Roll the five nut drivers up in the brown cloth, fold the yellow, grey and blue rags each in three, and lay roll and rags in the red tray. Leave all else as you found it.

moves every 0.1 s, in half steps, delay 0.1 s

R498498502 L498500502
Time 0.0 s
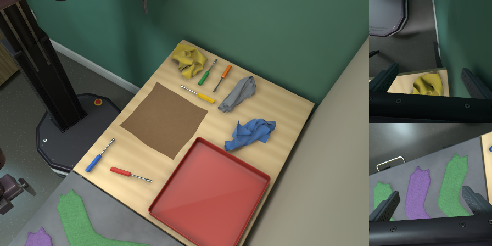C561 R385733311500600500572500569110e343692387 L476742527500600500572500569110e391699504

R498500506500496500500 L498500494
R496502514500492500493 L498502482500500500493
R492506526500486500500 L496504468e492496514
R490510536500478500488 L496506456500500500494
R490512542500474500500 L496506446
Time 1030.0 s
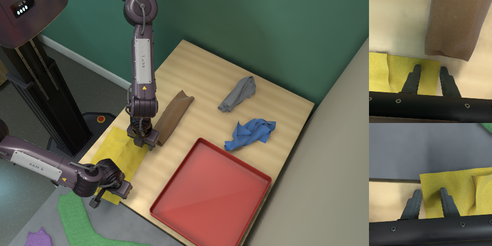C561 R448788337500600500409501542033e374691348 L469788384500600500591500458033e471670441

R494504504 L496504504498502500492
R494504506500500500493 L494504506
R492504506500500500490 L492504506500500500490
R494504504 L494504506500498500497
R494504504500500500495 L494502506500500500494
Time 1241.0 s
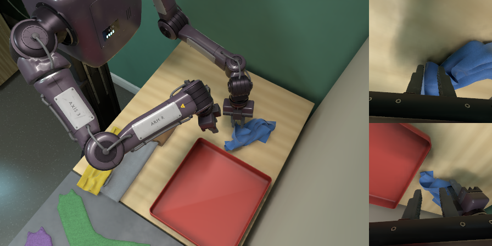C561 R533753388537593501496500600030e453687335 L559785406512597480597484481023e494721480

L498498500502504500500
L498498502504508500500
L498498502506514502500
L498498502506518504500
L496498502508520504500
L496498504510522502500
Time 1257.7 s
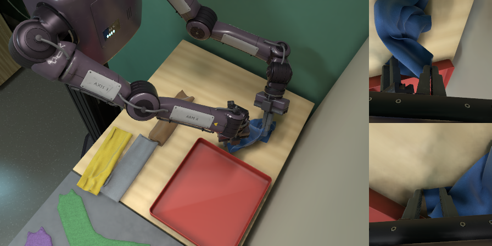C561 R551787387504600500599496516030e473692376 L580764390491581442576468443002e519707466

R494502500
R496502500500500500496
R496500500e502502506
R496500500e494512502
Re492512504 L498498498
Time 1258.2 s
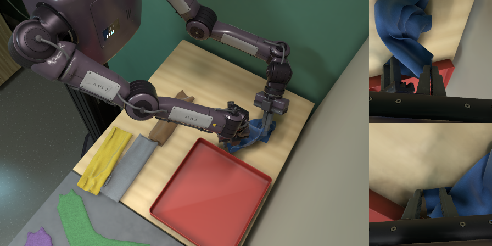C561 R551788387504600500599496516027e473693376 L580764390491581442576468443002e519707466

hold
hold
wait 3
R494502500
R494502500500500500496
R492502500
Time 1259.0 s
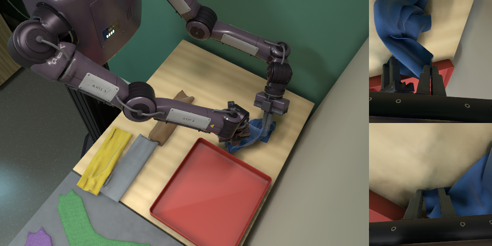C561 R551788387504600500599496516026e471695376 L580764390491581442576468443002e519707466

R490502498500500500490
hold
R490502498500500500495
R488504498
R488504498500500500493
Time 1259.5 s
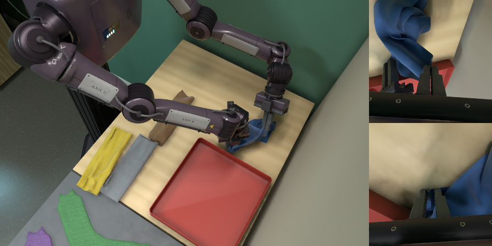C561 R551788387504600500599496516014e471695376 L580764390491581442576468444002e519707466

R486504498500500502493
R486504498
R486504498
R486504498
hold
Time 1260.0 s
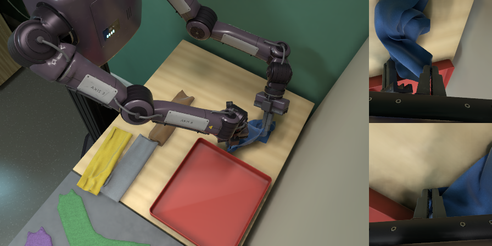C561 R550788387504600500599496516005e470697375 L580764390491581442576468443002e519707466

hold
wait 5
R492500498500500500500
R490500498
R490498498500498498500
R490494498500496498500
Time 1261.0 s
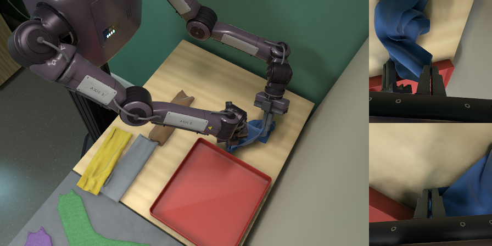C561 R549788387504600500599496516004e469698374 L580764390491581442576468443002e519707466

R492490500500496498495
R494488500500496496500
R494488500500496496500
R494488498
R494490498500498498500
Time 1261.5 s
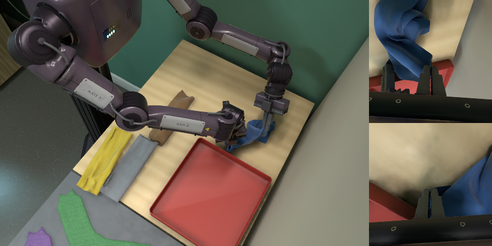C561 R548786387507600501598493520002e465700372 L580764390491581442576468443002e519707466

R494492500
R496496500
hold
hold
hold
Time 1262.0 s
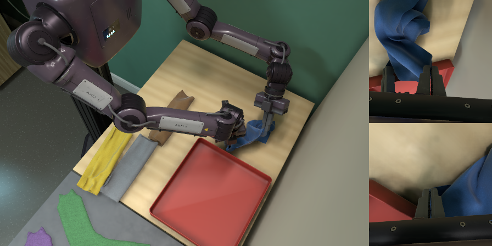C561 R548785386508600501597492521002e464701371 L580764390491581442576468443002e519707466

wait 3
R496494500 L496494500
R496482500e504480500 L496482500e508476496
R496464500e504460500 L496464500e508458496
R496450500e504450500 L498450500e508448496
R494446500e504452498 L496446502e508450496
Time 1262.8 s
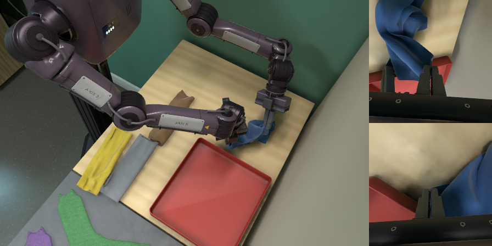C561 R548779386508600501597492521002e464698371 L580758390491581442576468443002e519703466

R496448500e504454498 L496446500e508450494
R496456498e506454500 L496454500e508452494
R496460500e506454500 L496458498e508452496
R496462500e506454500 L496462500e506454496
R498472500e508456502 L496472500e506456496
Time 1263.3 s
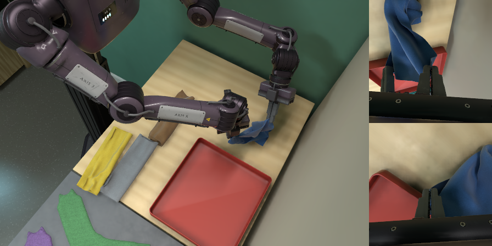C561 R548767386508600501597492521002e464686371 L580746390491581442576468443002e519691466

R496488500e506474502
Re504490500 L496498500500500500500
hold
hold
hold
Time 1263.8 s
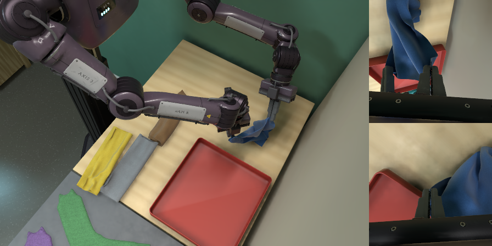C561 R548765386508600501597492521002e464681371 L580744390491581442576468443002e519687466

hold
hold
R496494498500494498500 L496496504
R496490498498488496500 L496494506502500498500
R494486498496482496500 L498490508502498494500
R494484498494476494500 L498488508502498494500
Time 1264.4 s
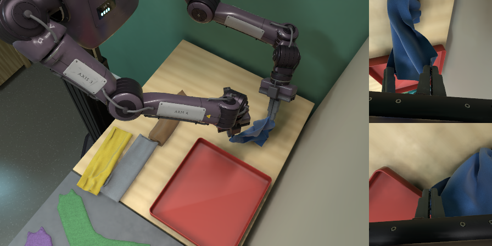C561 R548764386510600500596491525002e464682370 L580743391491581442576468443002e519687467

R494480498494472494500 L498488512502496494500
R494480496494470494500 L498488514502496492500
R496478496494468494500 L498488514502498492500
R494480496492468494500 L498488512502498494500
R494480498492470492500 L498488512502496492500
